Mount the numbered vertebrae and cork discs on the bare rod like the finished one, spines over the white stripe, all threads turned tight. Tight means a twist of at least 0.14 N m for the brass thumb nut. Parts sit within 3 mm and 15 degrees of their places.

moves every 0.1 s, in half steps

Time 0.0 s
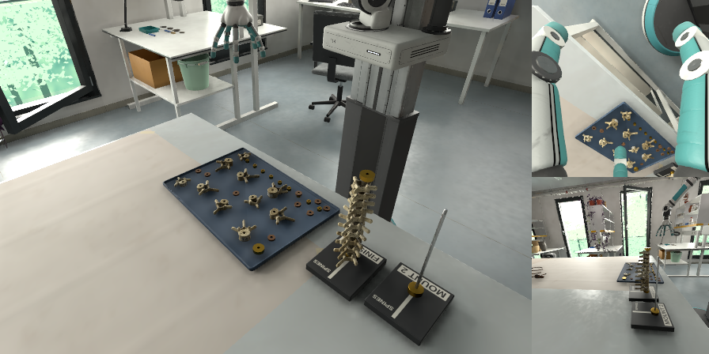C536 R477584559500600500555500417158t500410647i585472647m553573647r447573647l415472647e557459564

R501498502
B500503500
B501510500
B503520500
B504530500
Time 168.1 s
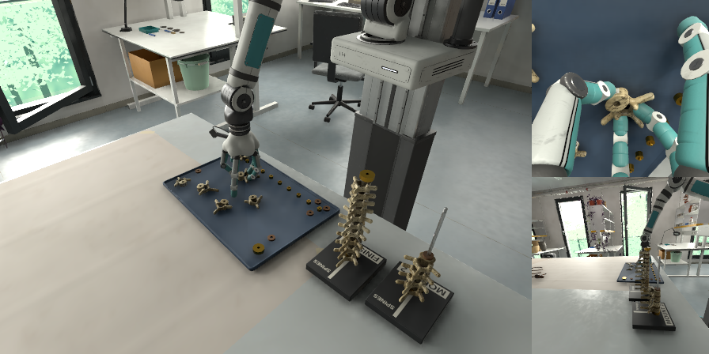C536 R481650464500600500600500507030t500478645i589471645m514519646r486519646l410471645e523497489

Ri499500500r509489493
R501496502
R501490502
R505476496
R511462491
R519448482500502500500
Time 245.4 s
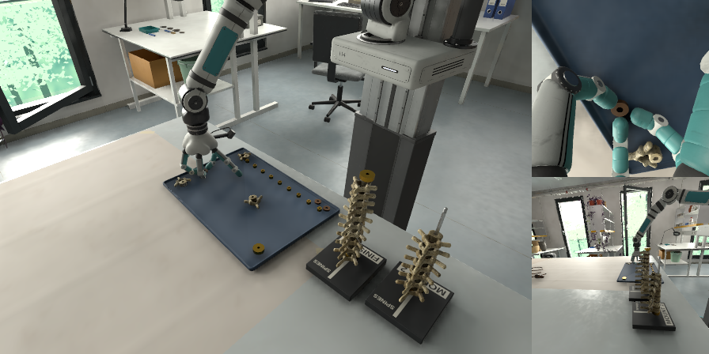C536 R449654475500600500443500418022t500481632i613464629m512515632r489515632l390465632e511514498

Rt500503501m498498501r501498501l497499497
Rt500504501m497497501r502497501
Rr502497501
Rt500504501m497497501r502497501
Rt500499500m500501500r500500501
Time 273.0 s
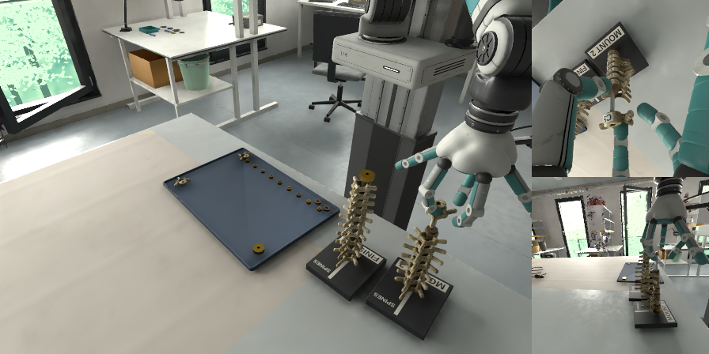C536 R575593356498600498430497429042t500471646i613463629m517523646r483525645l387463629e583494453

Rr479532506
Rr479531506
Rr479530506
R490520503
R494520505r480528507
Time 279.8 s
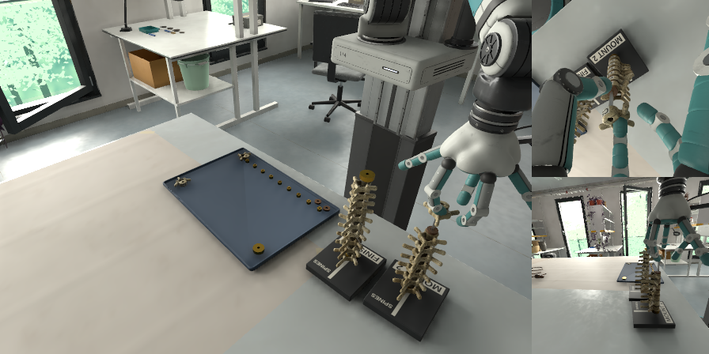C536 R577593357499600498430498428041t500471646i613463629m517523646r484522647l387463629e584492454

R502492506
R501492504r501496498
R503492503
hold
Rr500498499
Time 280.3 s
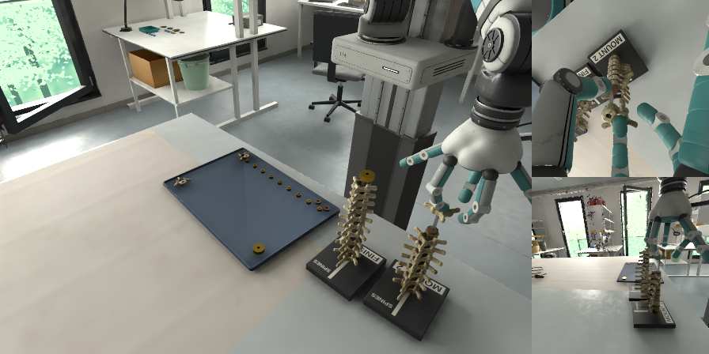C536 R577592357499600498430498428039t500471646i613463629m517523646r485521645l387463629e585492454

hold
Rr499499500
Rr499500500
Rr498501500
R500496506r498501501
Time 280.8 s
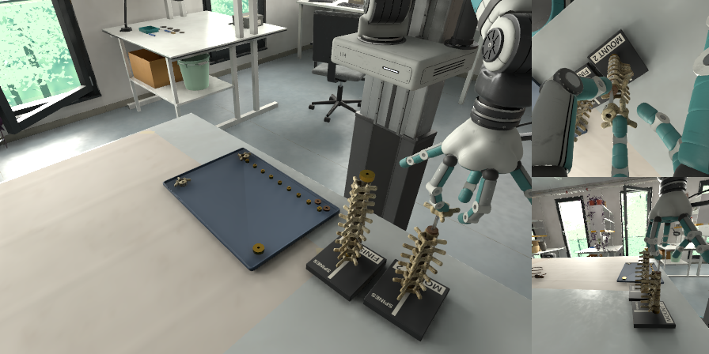C536 R577592357499600498430498428040t500471646i613463629m517523646r484521645l387463629e585492454

Rr498501501
Rr498501501
Rr499501501
Rr499501501
hold
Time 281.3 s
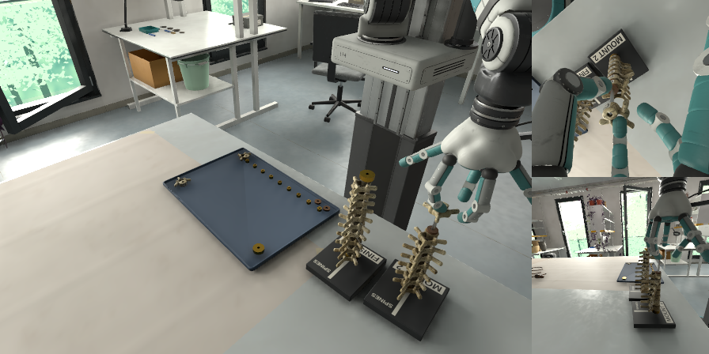C536 R577592358499600498430498428041t500471646i613463629m517523646r482523647l387463629e584492454

hold
hold
Rr501500499
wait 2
Rt500498501m501502501r499502501
Rt500486504m508512504r492511504
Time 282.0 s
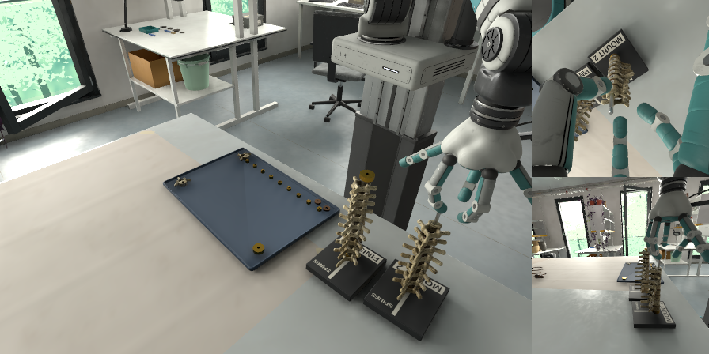C536 R577592358499600498430498428042t500471646i613463629m517523646r483523646l387463629e584492454

Rt500465506m519527505r481526505
Rt500452503m530541502r470541502
Rt500453497m527536498r473537498
Rm520527495r480528495
Rt500485495m510514495r490514495
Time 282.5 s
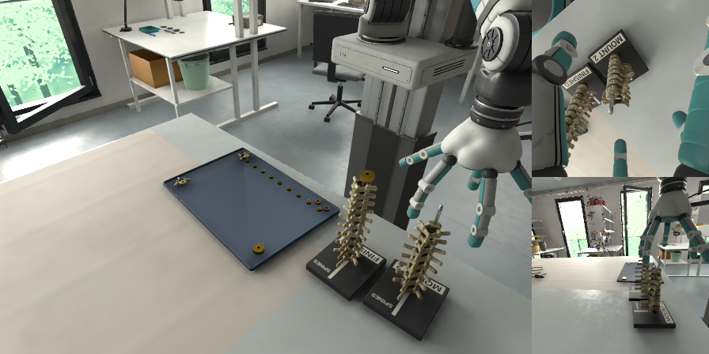C536 R577592358499600498430498428150t500415649i613463629m548566649r452566649l387463629e584492454

hold
hold
R500480503502500499500t500508500m499499500r501499500
R498462507503502497500t500512500m497495500r503495500
R491460526503504497500t500513500m495493500r505493500
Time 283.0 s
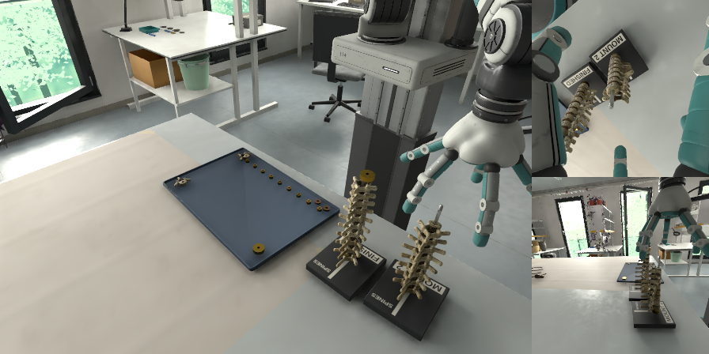C536 R577588358500600499430499429156t500417647i613463629m551571647r449571647l387463629e584491455

R482470550503508497500t500509499m494491499r506491499
R473482570503512497500t500506500m494491500r506491500
R465492582505514496500t500504500m494491500r507491500
R461498590505514496500t500504500m494492500r507491500
R461500593503514497500t500504500m493491500r507491500
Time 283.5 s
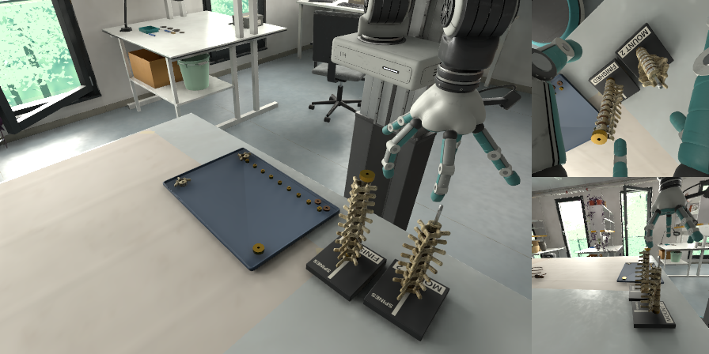C536 R570584373502600502424503436129t500427647i613463629m543559647r457559647l387463629e581478466

R462498592504516499500t500506500m493491500r507491500
R462498592506516498500t500507500m493491500r507491500
R461498593506516498500t500508500m493491500r507491500
R461498593506516498500t500508500m493491500r507490500
R461500593506516498500t500508500m493490500r507490500
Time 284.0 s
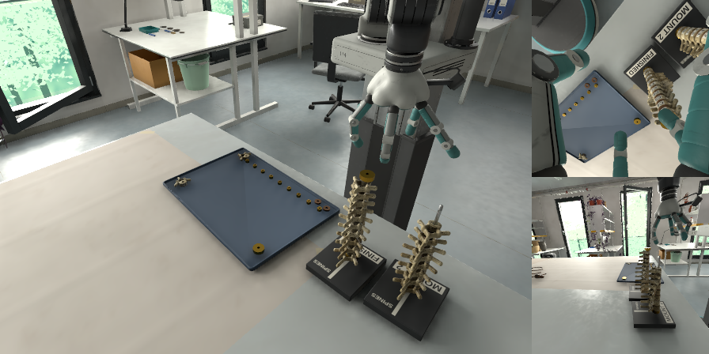C536 R559584398505600505415507448101t500437647i613463629m533546647r467545647l387463629e577467481

R461508590506514498500t500508500m493490499r507491499
R466530581506512500500t500508500m497496500r503496500
R471554569506512500500t500509500m497496499r502496499
R477572556504510499500t500510500r501498499
R479582549503508500500t500502500m498498500r502498500
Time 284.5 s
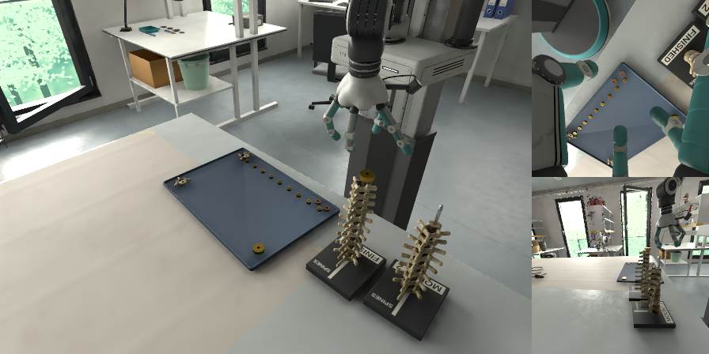C536 R550595420508599509409511460076t500451647i613463629m526536646r474536646l387463629e573465486

R480584548503508500500t500510497i498501502m494492497r506492497l503501503
R482584547503508500500t500503500i500501500m500499500r501500500l501500500
R482582547502506499500t500504500i499500500m499498500r501499500
R482582547502506499500t500499500i501499499m502503501r497503501l499500499
R483578545501508502500t500500499i501499499r498502500
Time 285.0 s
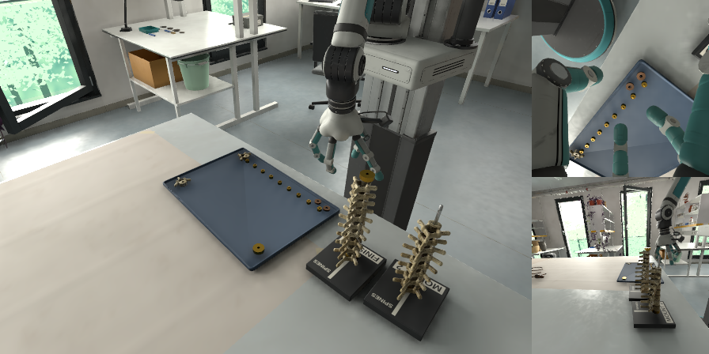C536 R545617431509599511407513466067t500457646i612464630m524533646r476533645l391464632e564473478

R485570541501506502500m501502500l498499498
R486560536501506502500l496499496
R488550529
R491538523500504500500
R494526518
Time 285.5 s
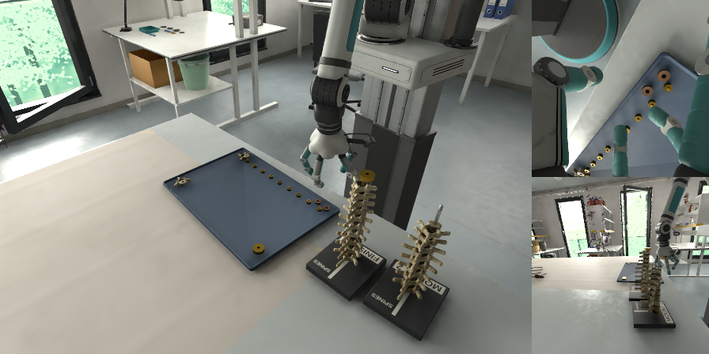C536 R540635441510599512405513472070t500457645i613463629m525535646r475535645l390465632e557481472

R496512511
hold
hold
R501498502
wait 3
R501498502
hold
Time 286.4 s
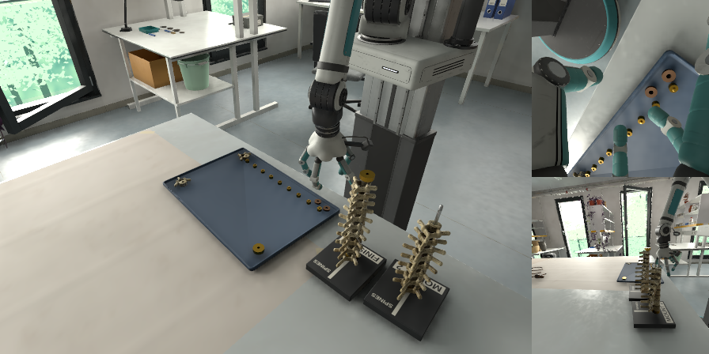C536 R540637442510599512405513472070t500457645i613463629m525535646r475535645l390465632e556482471

hold
hold
R500520503
R500542503
R500544503503500500500
R500532503
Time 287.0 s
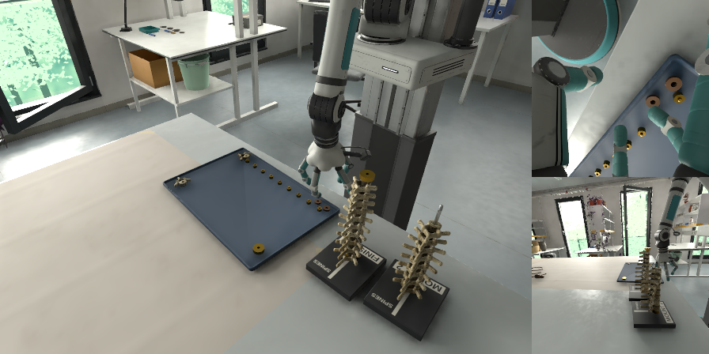C536 R540644442510599513405513472070t500457645i613463629m525535646r475535645l390465632e554487467

R501524502
R503518503
R501510504
R500502503
R495502497
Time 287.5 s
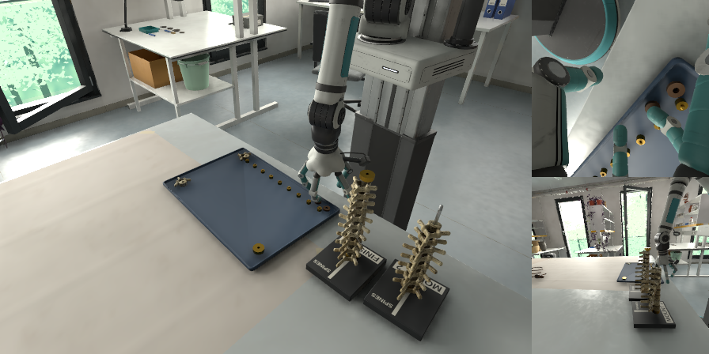C536 R540648441509599513405512472069t500457645i613463629m524533645r475535645l390465632e553490465

R487500488m501502501
R485500482
R485500482m503504501
R485500482
R483500483m504505502
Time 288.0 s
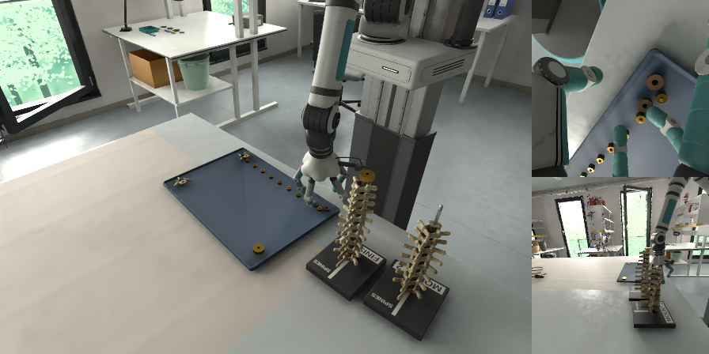C536 R535648436509599513405513472069t500457645i613463629m524533645r475535645l390465632e551493464

R483500483
R485500482
R486498483m499499500
R487498485
R492498491m498498499
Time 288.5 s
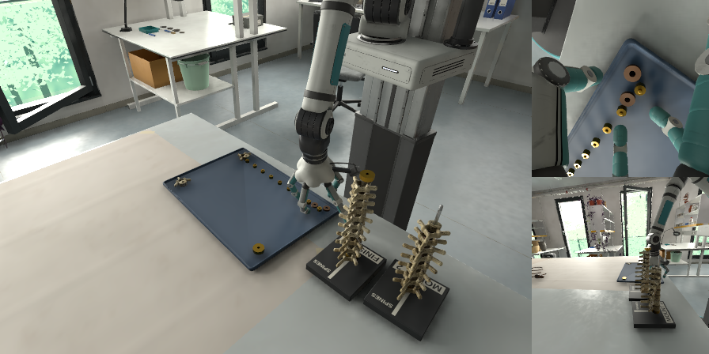C536 R531648431510599513405513472071t500457645i613463629m526536646r475535645l390465632e550495463

R497496497
R500488503
R500480503t500502498m499498498r501499498l498499497
R498476501498504501500t500506494m497496494r503496494
R499478498497508503500t500509490m495493490r505493490
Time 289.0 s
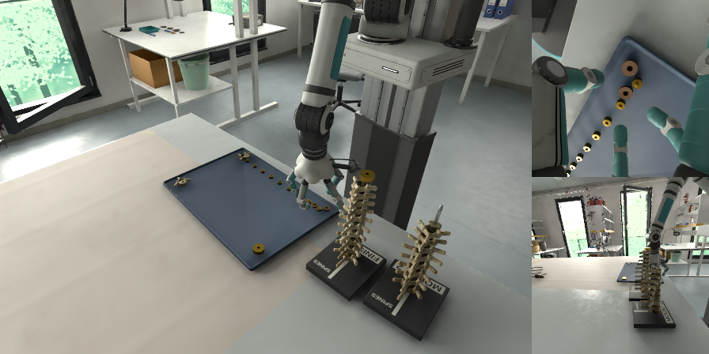C536 R531645431509599513404512473066t500459643i613463629m524533644r476533643l391465632e551493464

R495486494497518505500t500510489m494492489r506492489
R491498489498528507500t500510493m494492493r506491493
R488504486496534508500t500508496m494491496r506491496
R488506486494536508500m494492499r506492499
R490506488494536508500m496495499r504496499
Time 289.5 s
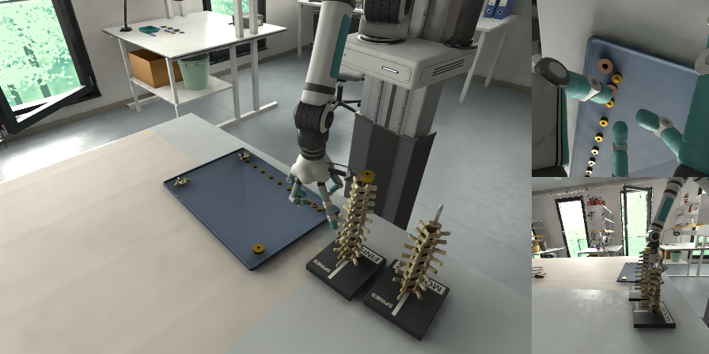C536 R528645426505600507400505502034t500473632i613463629m514520633r486520633l391465633e551493464

R490504488494536508500t500502500m497495499r503496500
R488504486494534508500t500503501m498497500r502497500
R490504488494532505500t500504500m498497500r502497500
R492502491494526505500t500506500
R493500495495518504500t500502499m499499499r501499499l496499496
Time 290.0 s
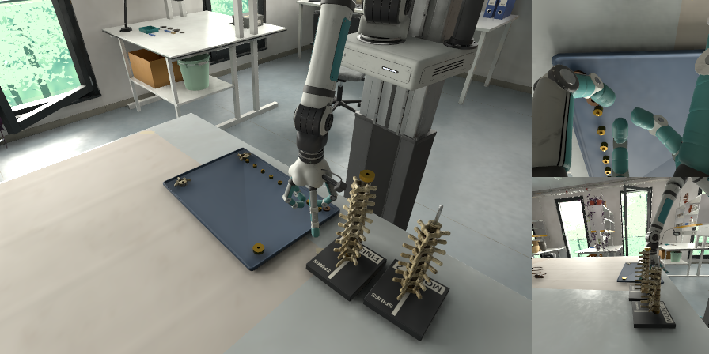C536 R525646423500600501405500530024t500479632i613463629m512516633r488516633l391465633e550494464

R499500498497510503500t500504498i498501502m498497498r502497498l498499498
Rt500501500i500501500m500500499r500500501l496498496
Rt500502499i499500501m499499499r501499499l496499496
Rt500500501i501500499m501501501r499501501l497499498
R500494503t500498501m502503501r498503500l497499498
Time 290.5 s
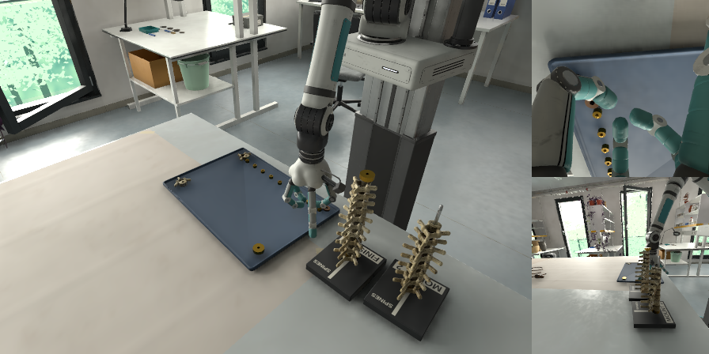C536 R525647422500600500406500533021t500481631i613463629m511515631r489515632l391465633e550494464

R500482503t500494501m504506501r496506501l496499496
R501470504502498499500t500491501i502499498m506508501r494508501
R509468511503494497500t500489501m507509501r493509501
R517474520502488496500t500489505m507510505r493510505l497499497
R522484526503480495500t500489508i501500499m507510508r493510508
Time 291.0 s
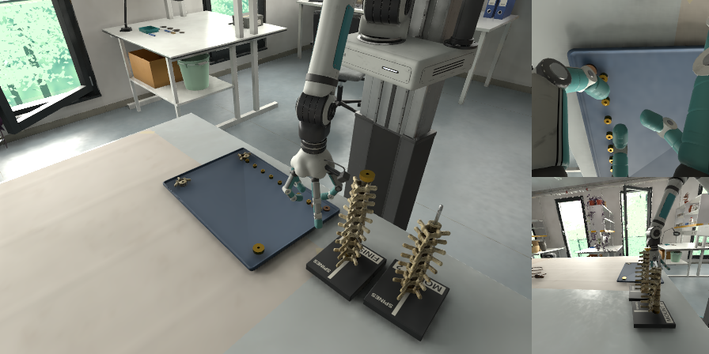C536 R527640425502600501404501526049t500467635i613463629m519526635r481526635l390464632e552489466

R526492531505476493500t500490511m507510512r494509511
R530494532505476490500t500493508r496505507
R530492532505474490500r497504505
R527490532505476490500t500498501
R523488528504480492500t500499500
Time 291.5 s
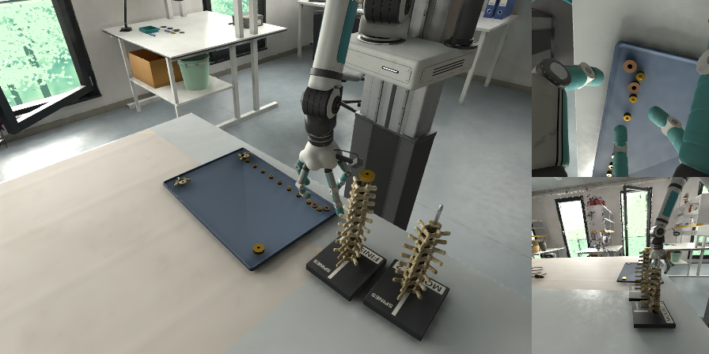C536 R535638433509599507400509504069t500458645i613464629m525535646r475535645l389464631e554486468

R521490524503482495500
R517492520503484495500t500499501
R514494517502488496500
R510494512502492496500
R506496508
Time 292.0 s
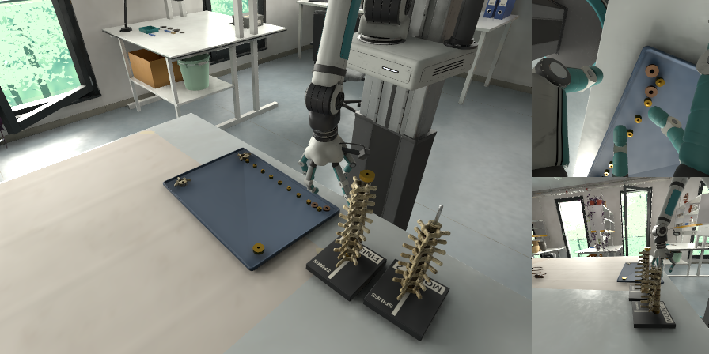C536 R539637437512599510401512493070t500457646i613464629m525535646r475535645l389464631e555484470

hold
hold
hold
R500520503
R500540503
R500542503
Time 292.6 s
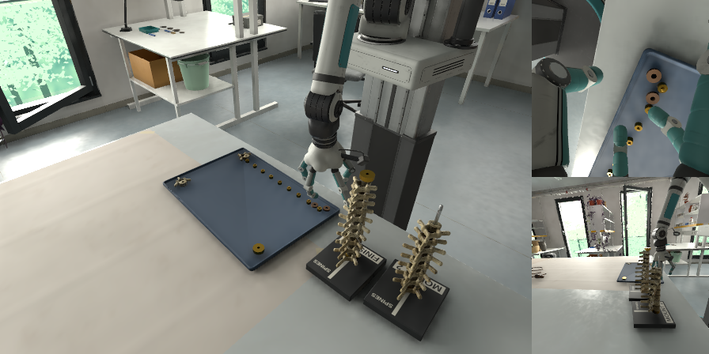C536 R539643437512599511401513493070t500457646i613464629m525535646r475535645l389464631e554487467

R501532502
R501524502
R501518504
R501510504
R500502503
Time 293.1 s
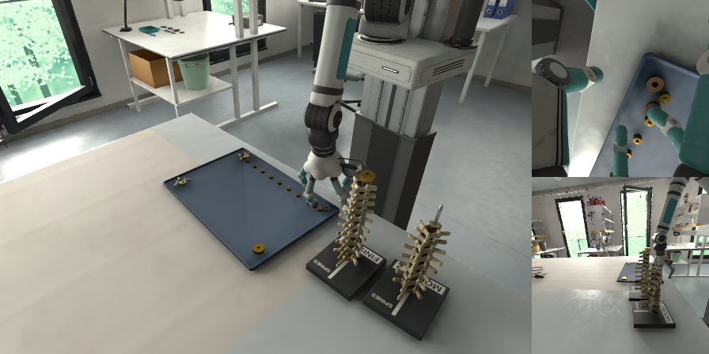C536 R539648437512599510401513493069t500457646i613464629m524534645r475535645l389464631e552492464

R495502497
R487500490
R481500487m502503501
R481500487m503503501
R483500486m503504501
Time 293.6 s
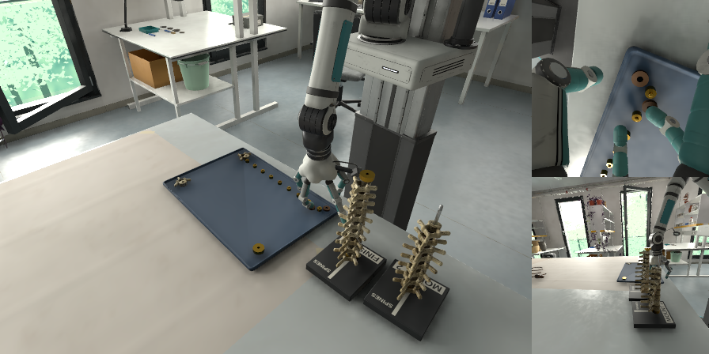C536 R535648433512599511401513493068t500457646i613464629m523532644r475535645l389464631e550494464

R483500486
R483498486m504505502
R483500486m504506502
R489500493m504506502
R497498500m505506502
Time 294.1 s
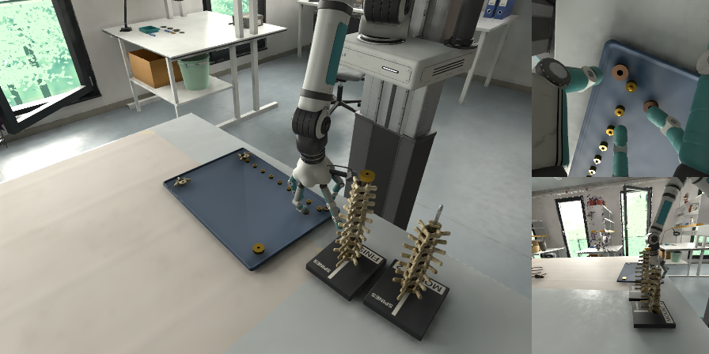C536 R531648430512599511401513493069t500457646i613464629m524534645r475535645l389464631e549495463

R500492503m505506502
R500484503t500501498m502503501r501498498l499499498
R498478501498504501500t500505494m499499500r503495494
R496476498497508503500t500508490m500501500r505493490
R490486495497516505500t500510488m500501500r506492489
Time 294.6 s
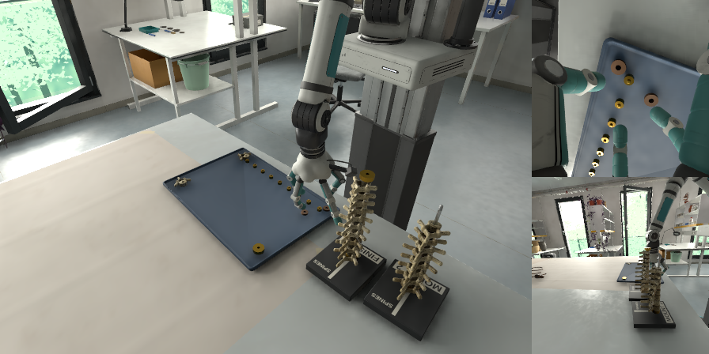C536 R530644429511599509401511497063t500463639i613464629m527537646r479529638l391464633e550492465

R485498489496524508500t500511492r506491493
R483506486495528510500t500509496r507491496l496499496
R481506487495530510500r506492499
R483506489495530510500r504495500
R483506489493528511500r503496500
